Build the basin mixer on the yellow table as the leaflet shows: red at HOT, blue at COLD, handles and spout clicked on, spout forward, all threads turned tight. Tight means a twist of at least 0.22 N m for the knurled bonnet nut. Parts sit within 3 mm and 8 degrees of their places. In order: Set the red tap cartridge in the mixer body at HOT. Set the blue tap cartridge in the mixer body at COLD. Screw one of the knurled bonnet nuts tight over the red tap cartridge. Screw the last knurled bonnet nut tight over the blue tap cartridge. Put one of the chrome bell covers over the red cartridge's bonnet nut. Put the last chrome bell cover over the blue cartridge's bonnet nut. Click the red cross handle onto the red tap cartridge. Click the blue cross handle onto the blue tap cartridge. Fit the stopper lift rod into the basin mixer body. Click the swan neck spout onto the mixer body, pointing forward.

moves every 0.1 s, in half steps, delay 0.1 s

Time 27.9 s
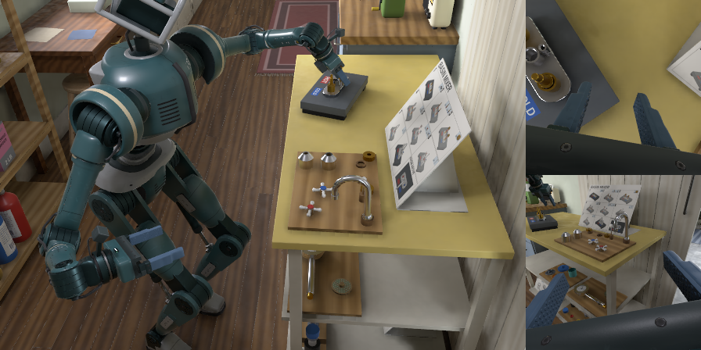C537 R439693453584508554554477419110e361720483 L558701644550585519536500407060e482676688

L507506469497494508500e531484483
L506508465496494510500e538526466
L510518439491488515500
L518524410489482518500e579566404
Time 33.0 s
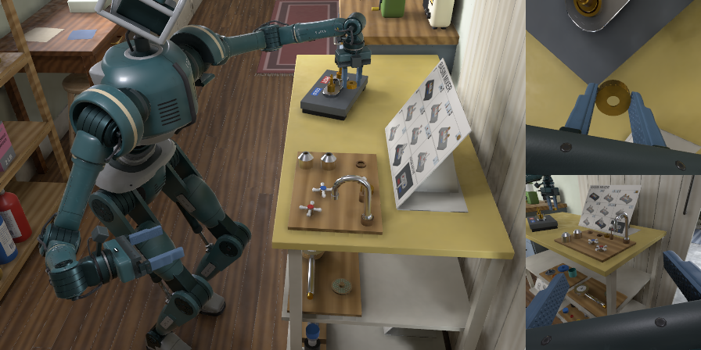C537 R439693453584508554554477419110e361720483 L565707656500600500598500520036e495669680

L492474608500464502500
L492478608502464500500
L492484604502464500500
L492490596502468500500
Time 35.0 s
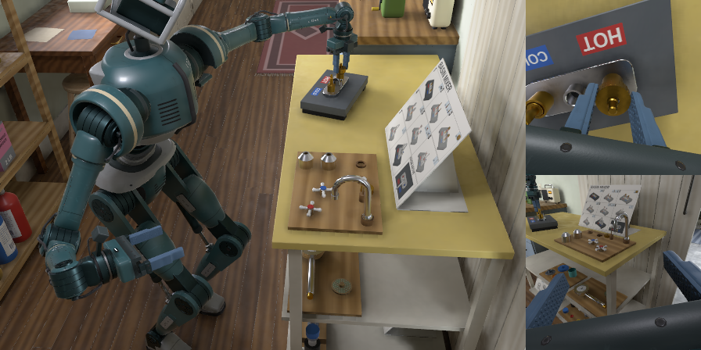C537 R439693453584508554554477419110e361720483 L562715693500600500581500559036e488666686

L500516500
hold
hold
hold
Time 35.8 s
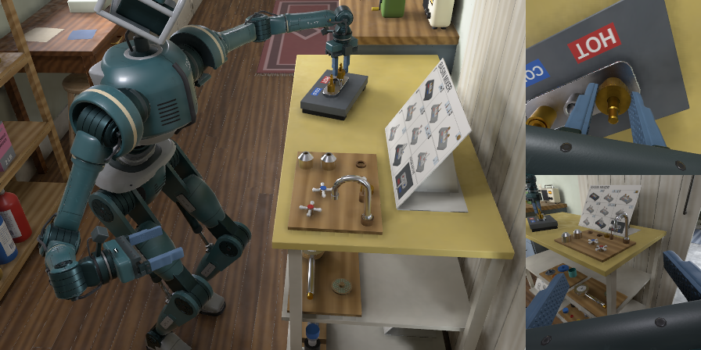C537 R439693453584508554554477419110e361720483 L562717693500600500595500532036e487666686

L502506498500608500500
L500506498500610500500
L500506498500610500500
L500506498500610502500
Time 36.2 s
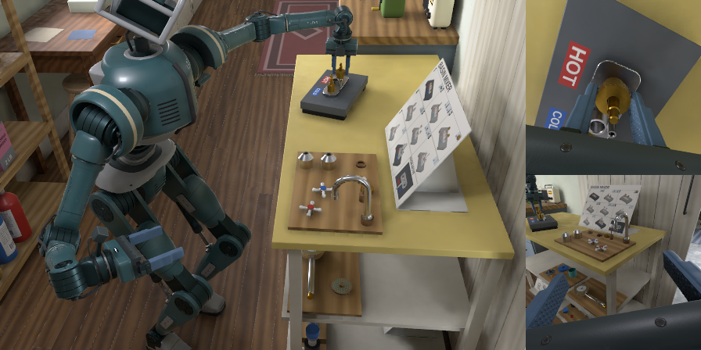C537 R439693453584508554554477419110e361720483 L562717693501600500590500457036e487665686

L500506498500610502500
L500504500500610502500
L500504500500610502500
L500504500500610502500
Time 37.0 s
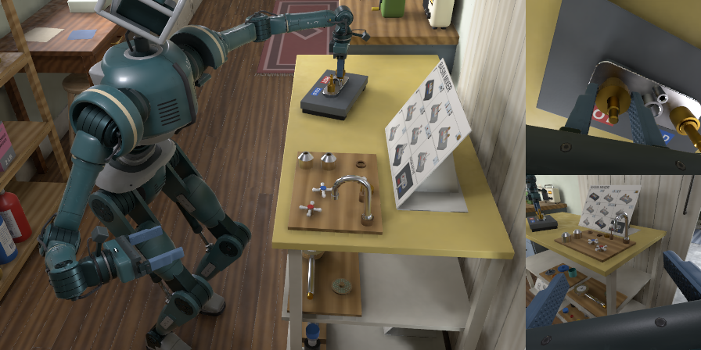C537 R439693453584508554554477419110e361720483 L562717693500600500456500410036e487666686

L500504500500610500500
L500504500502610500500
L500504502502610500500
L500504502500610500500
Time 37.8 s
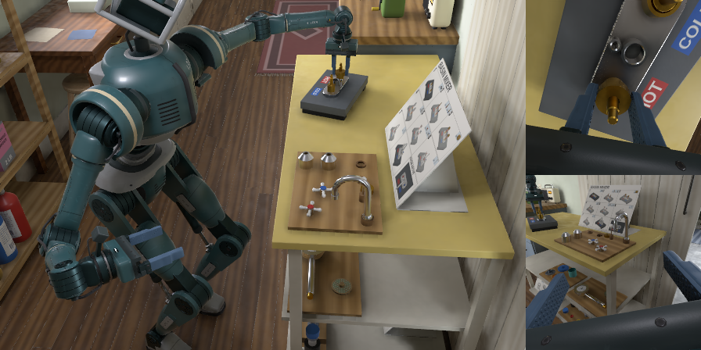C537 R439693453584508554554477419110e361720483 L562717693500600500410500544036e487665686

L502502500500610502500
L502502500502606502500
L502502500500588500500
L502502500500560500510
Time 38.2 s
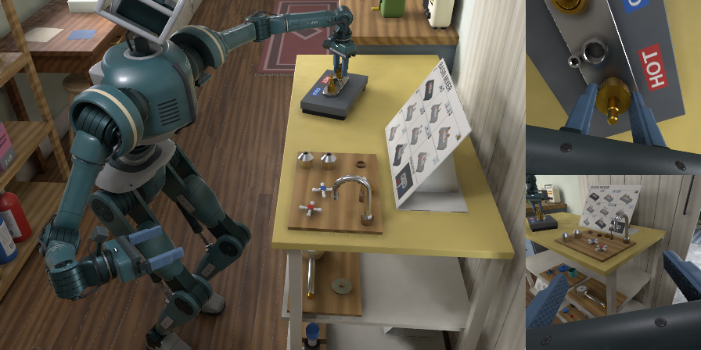C537 R439693453584508554554477419110e361720483 L562717693500600500463500593036e487665686

L502502500502512500500
L500502500502466500500
L498500500500428500500
L500498500500404500500
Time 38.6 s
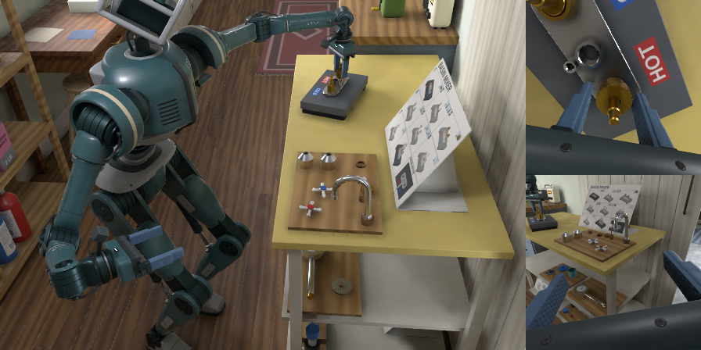C537 R439693453584508554554477419110e361720483 L562717693500600500449500586046e487666686

L500500500500394500500
L500500500500392498500
L500500502500392498500
L500500500500392500500
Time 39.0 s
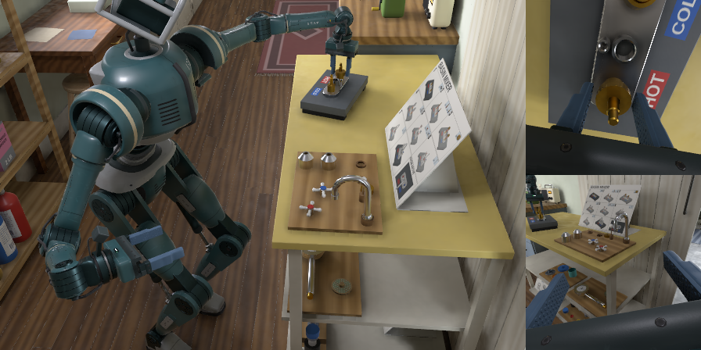C537 R439693453584508554554477419110e361720483 L562717693500600500403500526046e487666686

L500500498500392500500
L500500500500392500500
L500498500500392498500
L500500500500392500500
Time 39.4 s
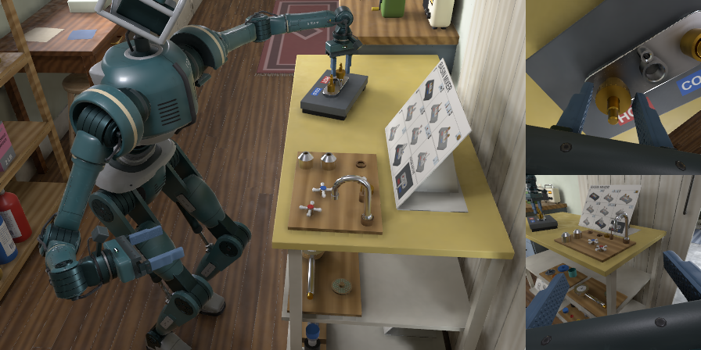C537 R439693453584508554554477419110e361720483 L562717693500600500413500450046e487666686

L500500500500392500500
L500500500500392500500
L500500500500392498500
L500500500500392500500
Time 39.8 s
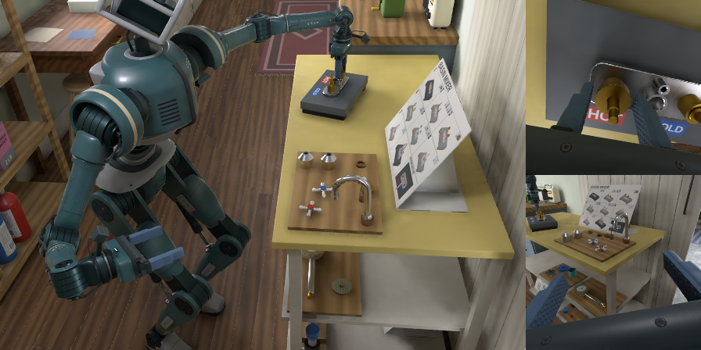C537 R439693453584508554554477419110e361720483 L562717693500600500484500401046e487666686

L500500500500392500500
L500500500500392500500
L500500500500392500500
L500500500500392500500
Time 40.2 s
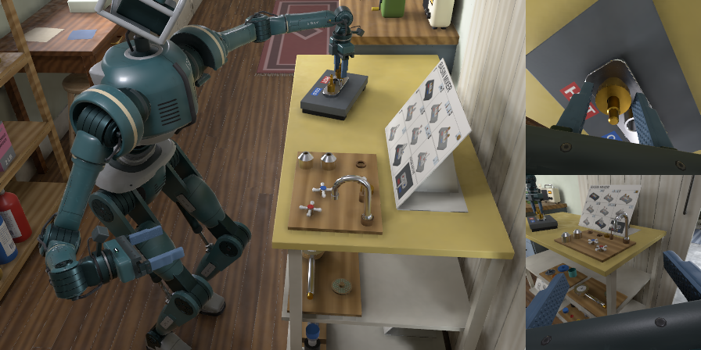C537 R439693453584508554554477419110e361720483 L562717693500600500550500414046e487666686

L500500500502392500500
L500500500502392500500
L500500500500392500500
L500500500500392500500
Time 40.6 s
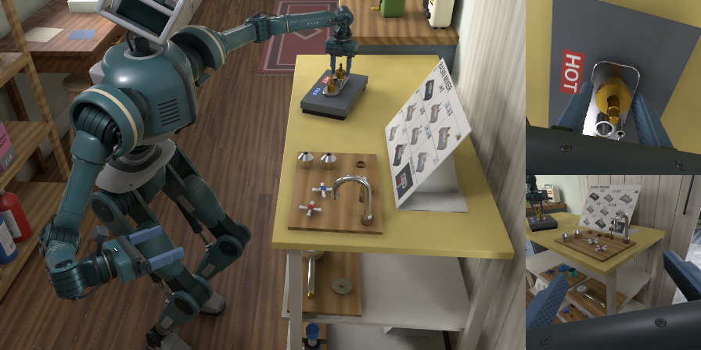C537 R439693453584508554554477419110e361720483 L562717693500600500597500475046e487666686

L500500500500392500500
L500500500500392498500
L500500500500392498500
L500498500500392500500
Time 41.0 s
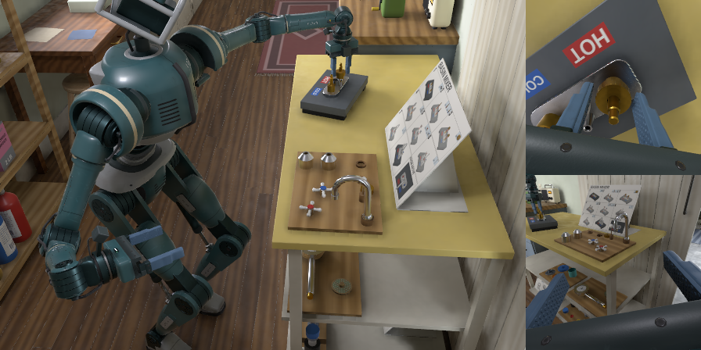C537 R439693453584508554554477419110e361720483 L562717693501600500581499559046e487666686

L500500500500392500500
L500500500500396500500e502496500
L500500500500414500500
L500500500500436500500
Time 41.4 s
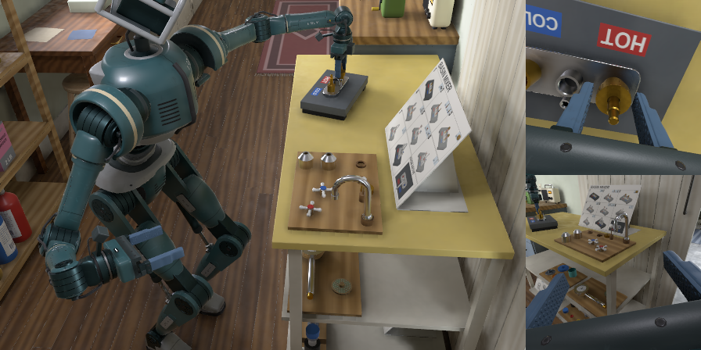C537 R439693453584508554554477419110e361720483 L562717693500600500531500595046e487666686

L500500500500466500500
L500500500500488500500
hold
hold
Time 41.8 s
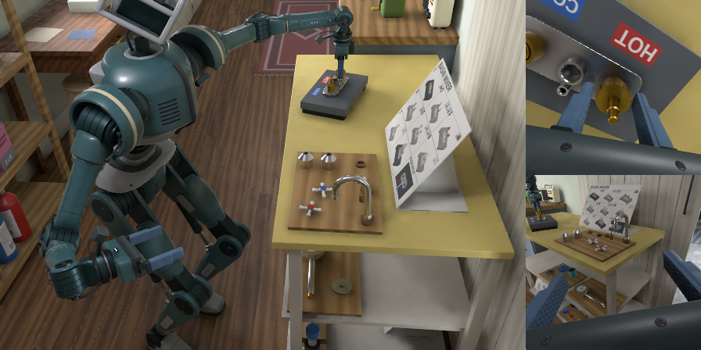C537 R439693453584508554554477419110e361720483 L562717693500600500516500599046e487666686

L500500500500522500479
L500500500500548500500
L500500500500576500500
L500500500500596500500
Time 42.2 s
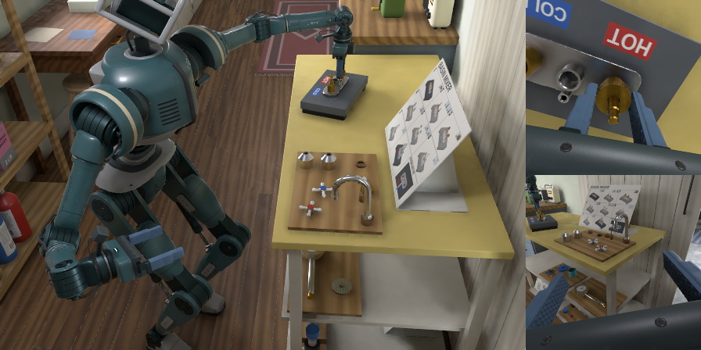C537 R439693453584508554554477419110e361720483 L562717693500600500546500589037e487666686

L500500500500606502500
L500500500500608502500
L500500500500608500500
L500500500500608500500
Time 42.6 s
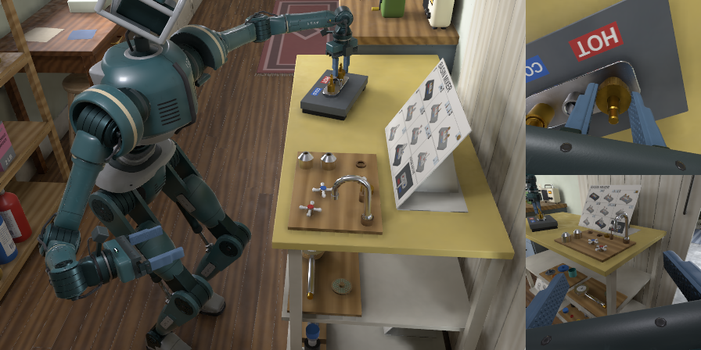C537 R439693453584508554554477419110e361720483 L562717693500600500595500531036e487666686

L500500500500608502500
L500500500500608502500
L500500500500608502500
L500500500500608502500
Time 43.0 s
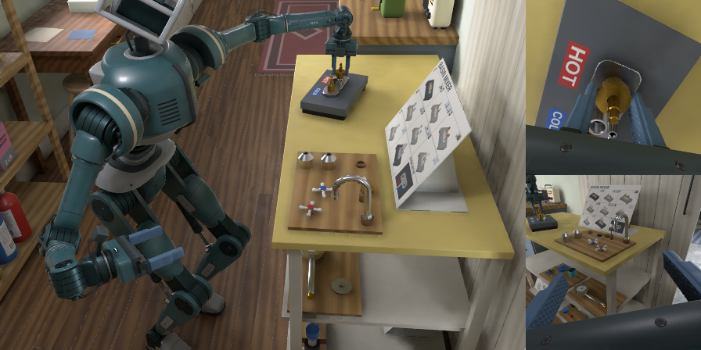C537 R439693453584508554554477419110e361720483 L562717693500600500589500455036e487666686

L500500500500608500500
L500500500500608500500
L500500500500608500500
L500500500500608500500
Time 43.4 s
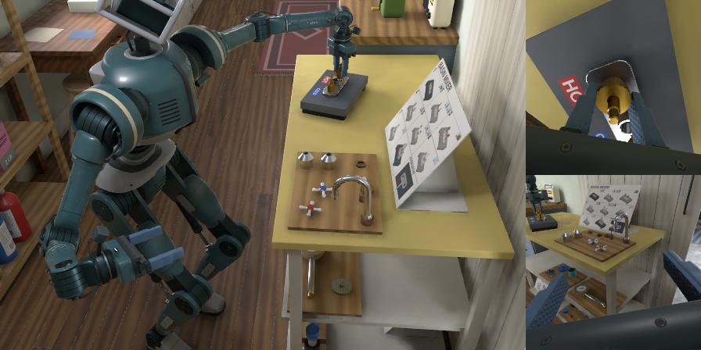C537 R439693453584508554554477419110e361720483 L562717693500600500532500405036e487666686

L500500500500610500500
L500500500500610500500
L500500500500608500500
L500500500500608500500
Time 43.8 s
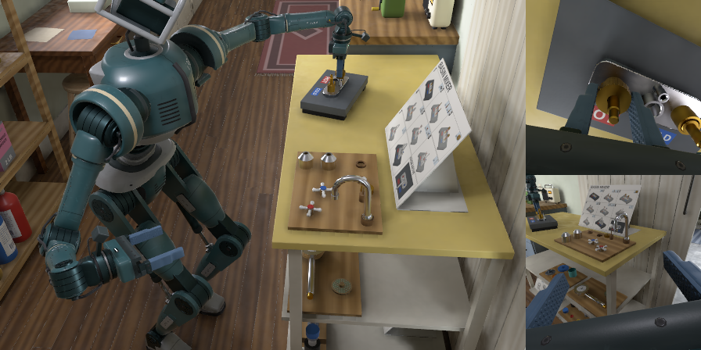C537 R439693453584508554554477419110e361720483 L562717693500600500446500416036e487666686

L500500500500608500500
L500500500502608500500
L500500500502608500500
L500500500500608500500
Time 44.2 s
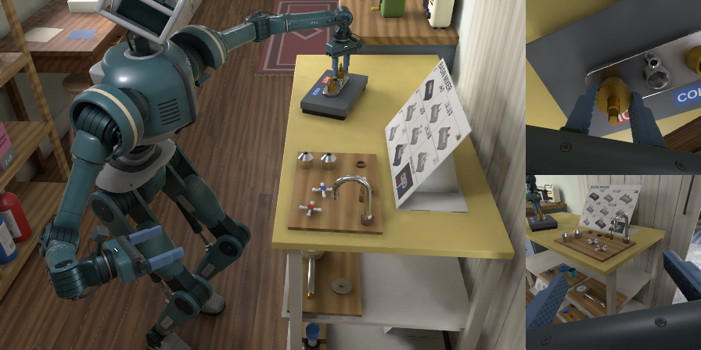C537 R439693453584508554554477419110e361720483 L562717693500600500405500469036e487666686

L500500500500608500500
L500500500500608500500
L500500500500610502500
L500500500500610502500
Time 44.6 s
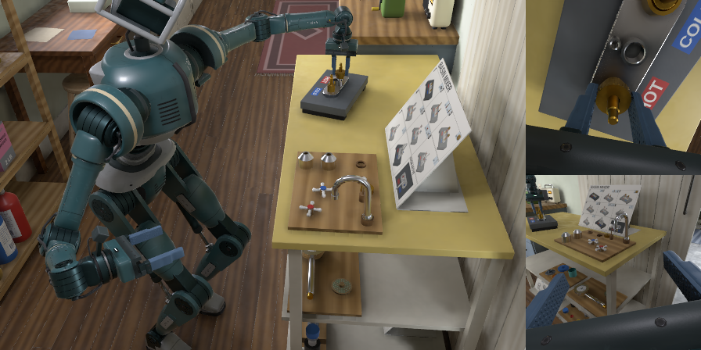C537 R439693453584508554554477419110e361720483 L562717693500600500411500545036e487666686

L500500500500608500500
L500500500500604500500
L500500500500586500500
L500500500500560500510
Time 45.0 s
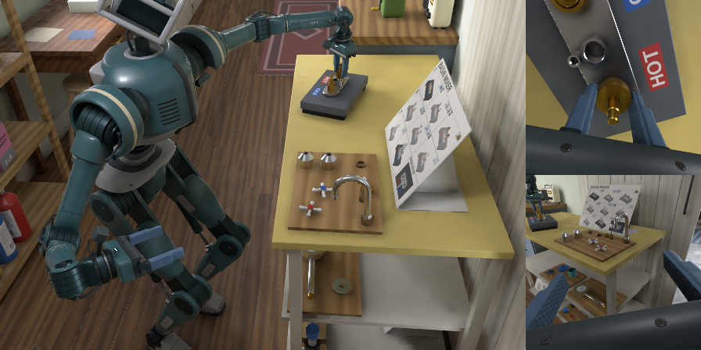C537 R439693453584508554554477419110e361720483 L562717693500600500463500593036e487666686

L500500500500512500500
L500500500500466500500
L500500500500428500500
L500500500500404500500
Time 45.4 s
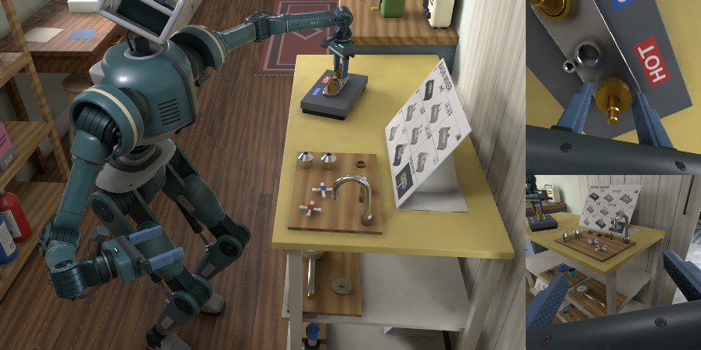C537 R439693453584508554554477419110e361720483 L562717693500600500449500586046e487666686

L500500500500394500500
L500500500500392500500
L500500500500392500500
L500500500500392500500
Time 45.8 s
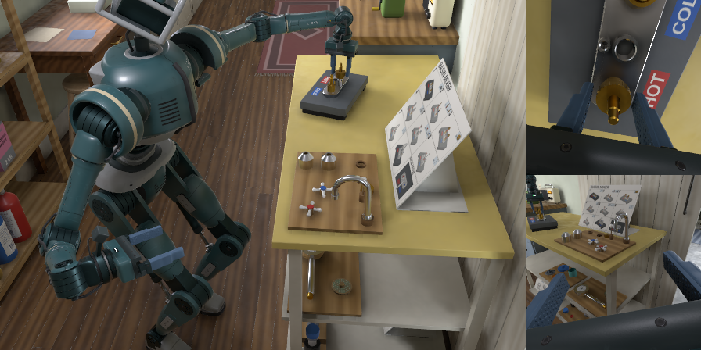C537 R439693453584508554554477419110e361720483 L562717693500600500401500516046e487666686

L500500500500392500500
L500500500500392500500
L500500500500392500500
L500500500500392500500
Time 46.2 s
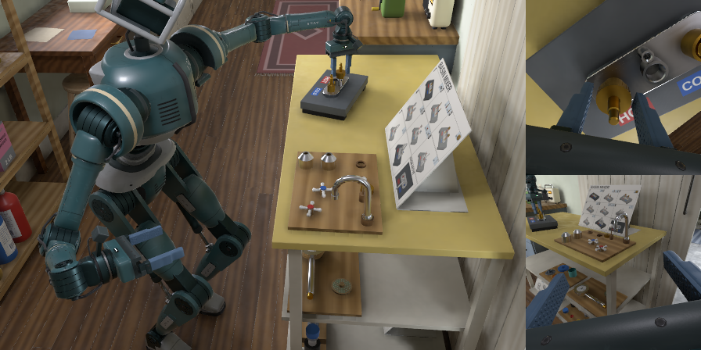C537 R439693453584508554554477419110e361720483 L562717693500600500414500450046e487666686

L500500500500392500500
L500500500500392500500
L500500500502392500500
L500500500502392500500
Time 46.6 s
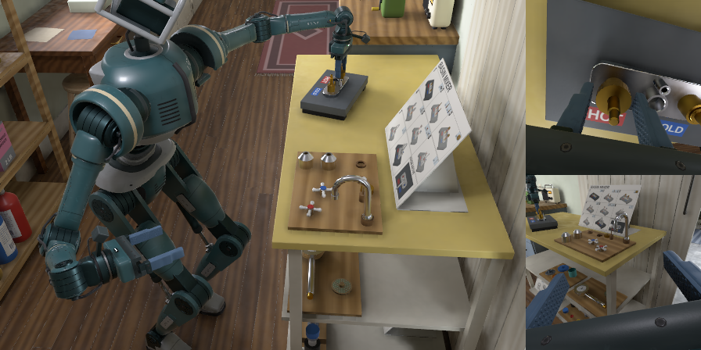C537 R439693453584508554554477419110e361720483 L562717693499600500484500401046e488666686

L500500500500392498500
L500500500500392498500
L500500500500392500500
L500500498500392500500
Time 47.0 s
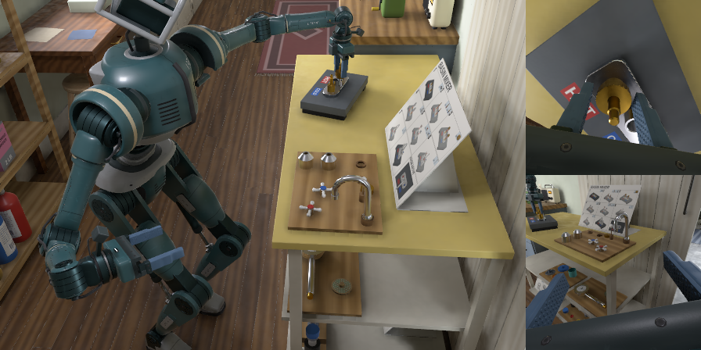C537 R439693453584508554554477419110e361720483 L562717693500600500559500419046e487666686

L500500500500392500500
L500500502500392500500
L500500500500392500500
L500500500500392500500
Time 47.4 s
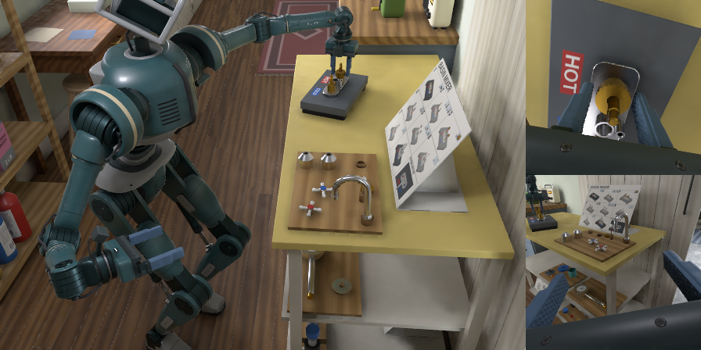C537 R439693453584508554554477419110e361720483 L562717693500600500597500475046e487667686

L500500500500392500500e498492502
L500500500500392500500
L500498500500392500500
L500500500500392500500
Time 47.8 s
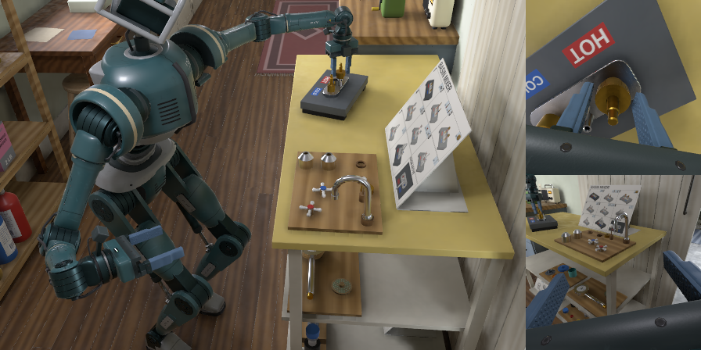C537 R439693453584508554554477419110e361720483 L562717693500600500586500551046e487666686

L500502500500392500500
L498502500500396500500
L498500500500414500500
L500498500500436500500
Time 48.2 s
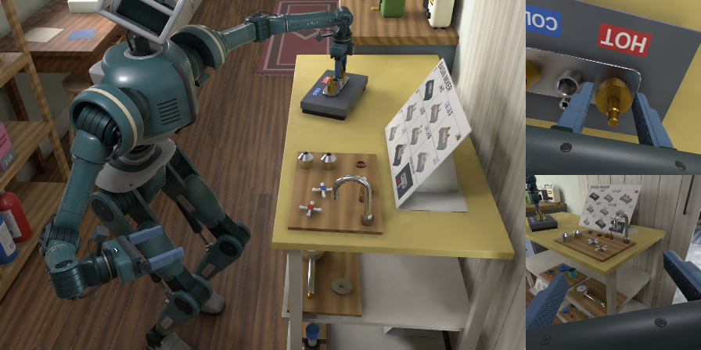C537 R439693453584508554554477419110e361720483 L562717693500600500531500595046e487666686

L500500500500466500500
L500500500500488500500
L500500500
hold
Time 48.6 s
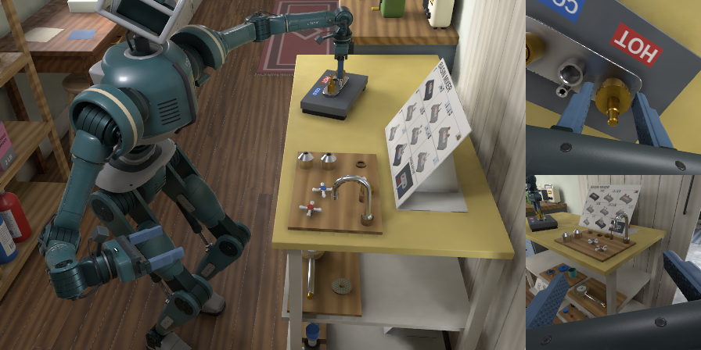C537 R439693453584508554554477419110e361720483 L562717693500600500516500599046e487666686

L500500500500504500479
L500500500500522500500
L500500500500546500500
L500500500500574500500
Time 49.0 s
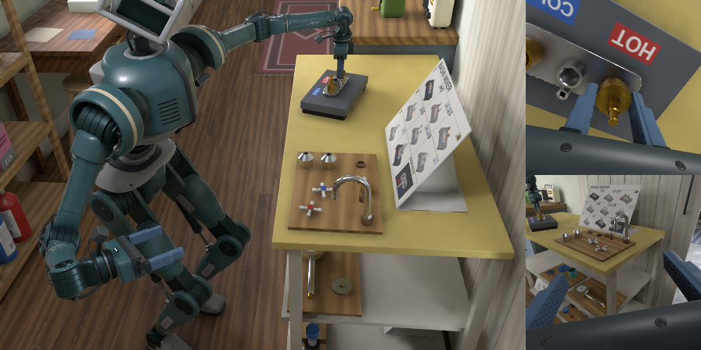C537 R439693453584508554554477419110e361720483 L562717693500600500532500595036e487666686

L500500500500596500500
L500500500500606500500
L500500500500608500500
L500500500500608500500
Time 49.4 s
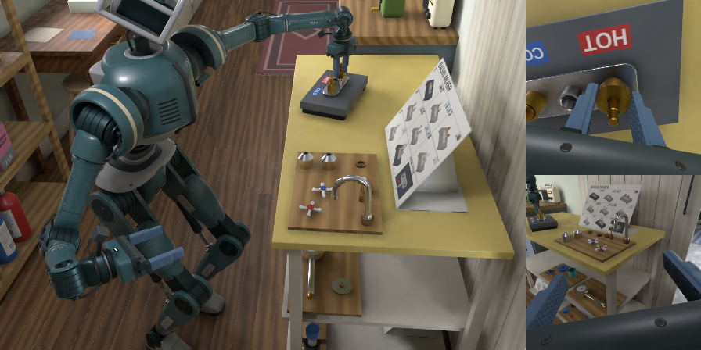C537 R439693453584508554554477419110e361720483 L562717693500600500591500541036e487665686

L500500500500608502500
L500500500500608502500
L500500500500608500500
L500500500500608500500
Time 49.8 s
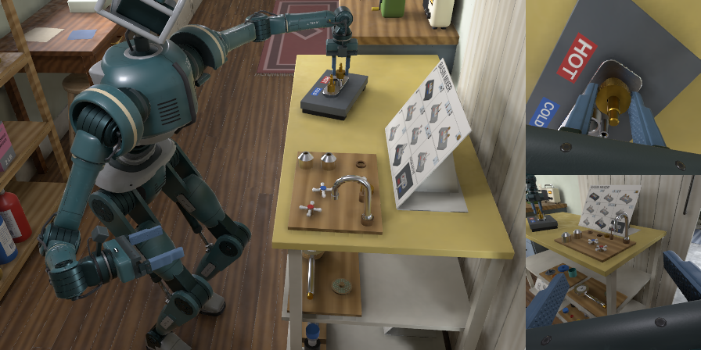C537 R439693453584508554554477419110e361720483 L562717693500600500593500464036e487666686

L500500500500608500500
L500500500500608500500
L500500500500608500500
L500500500500608500500
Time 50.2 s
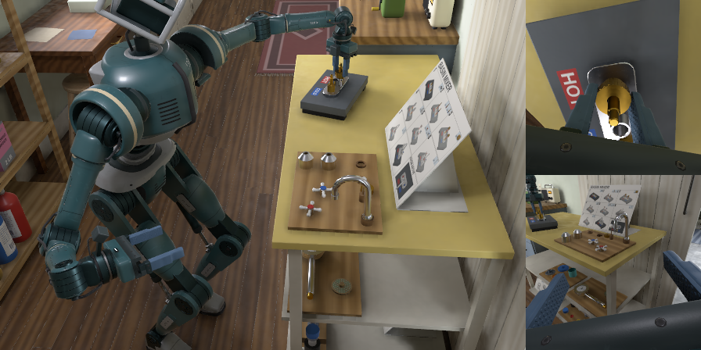C537 R439693453584508554554477419110e361720483 L562717693500600500550499413036e487665686

L500500500502610500500
L500500500502608500500
L500500500502608500500
L500500500502608500500
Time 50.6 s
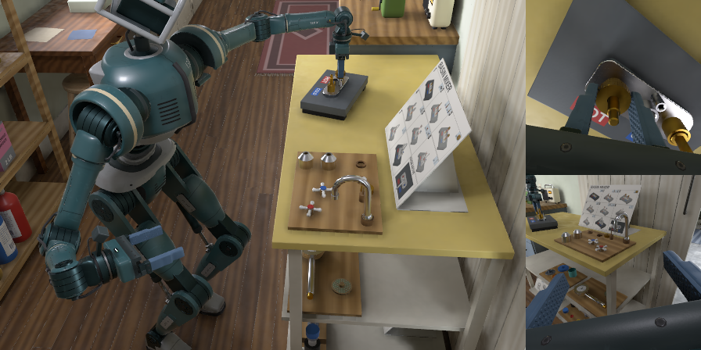C537 R439693453584508554554477419110e361720483 L562717693500600500464500407036e487665686

L500500500502608500500
L500500500502608500500
L500500500500610500500
L500500500500610500500
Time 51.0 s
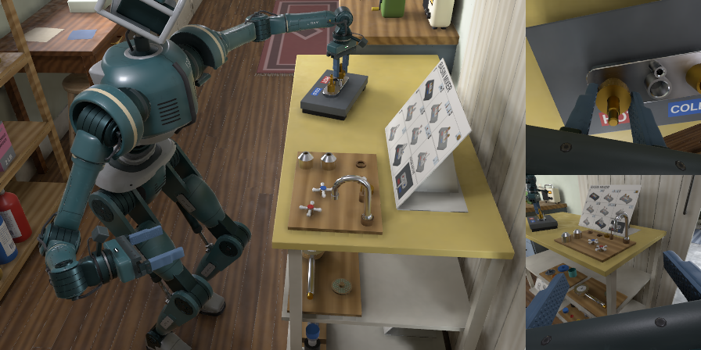C537 R439693453584508554554477419110e361720483 L562717693500600500413500451036e487666686

L500500500500608500500
L500500500500608500500
L500500500500608500500
L500500500500608500500
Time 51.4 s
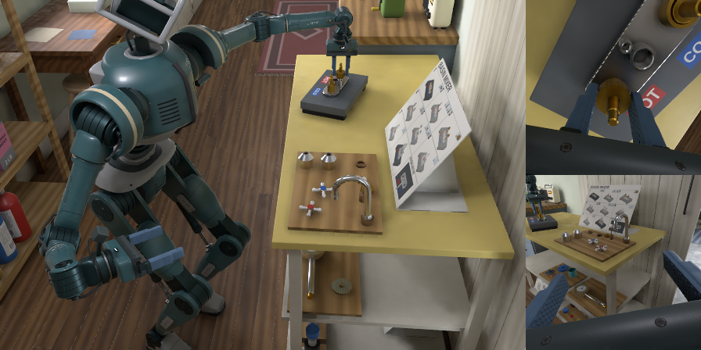C537 R439693453584508554554477419110e361720483 L562718693500600500404500527036e487665686

L500500500500608500500
L500500500500608500500
L500500500500604500500
L500500500500588500500
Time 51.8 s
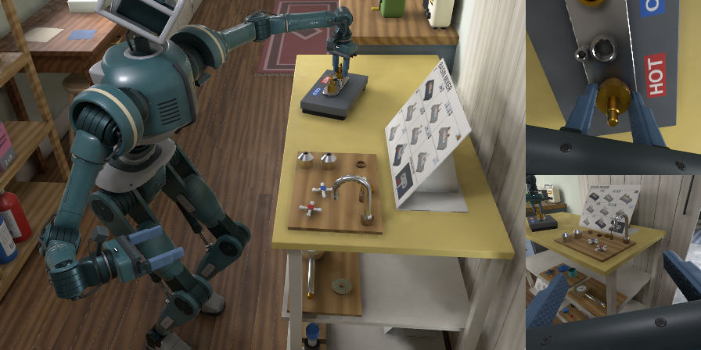C537 R439693453584508554554477419110e361720483 L562718693500600500450500587036e487665686

L500500500500560500510
L500500500502512500500
L500500500502466500500
L500500500500428500500
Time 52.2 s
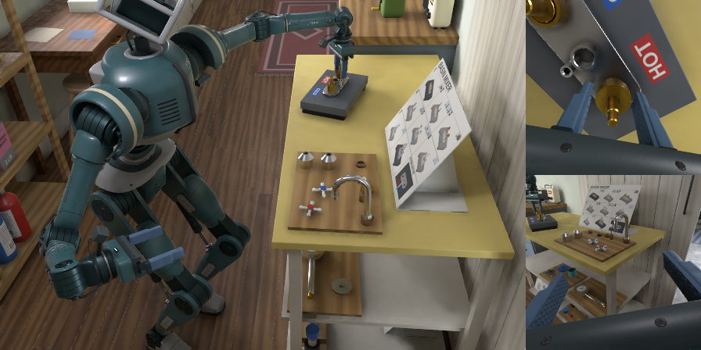C537 R439693453584508554554477419110e361720483 L562718693500600501463500593046e487665686

L500500500498404500500
L500500500500394500500
L500500500500392500500
L500500500500392500500
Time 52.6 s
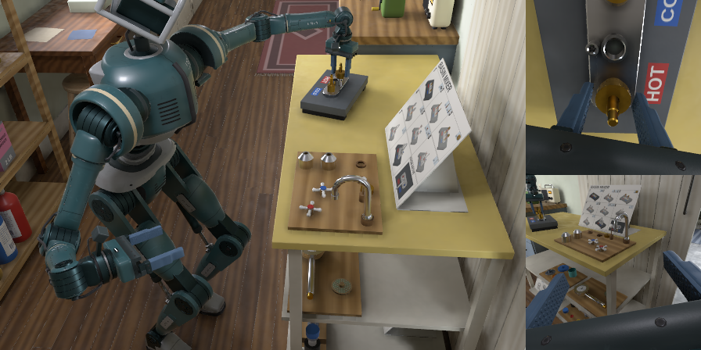C537 R439693453584508554554477419110e361720483 L562718693500600500410500544046e487666686

L500500500500392500500
L500500500500392500500
L500500500500392498500
L500500500500392498500
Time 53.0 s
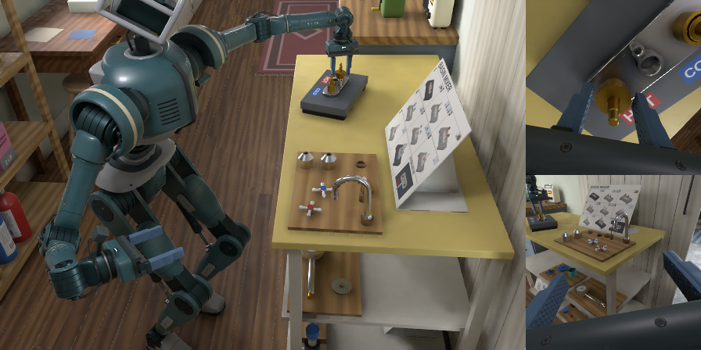C537 R439693453584508554554477419110e361720483 L562718693500600500405500467046e487666686

L500500500500392500500
L500500500500392500500
L500500500500392500500
L500500500500392500500
